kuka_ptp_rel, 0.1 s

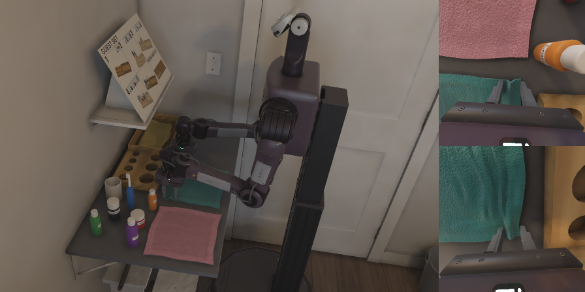R joints 5 -1 -19 92 8 -97 100, 459 -105 15, 0 0 -100, 100 3 0, 35. L joints 3 -3 -11 94 -17 -98 -60, 450 115 15, 0 0 -100, 100 3 0, 35. Torso joints 836. Base. Camera 73 1323 1160, 13 -81 -57, -98 -20 7

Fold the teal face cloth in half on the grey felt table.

R: GRIP(34.3)
L: GRIP(34.4)
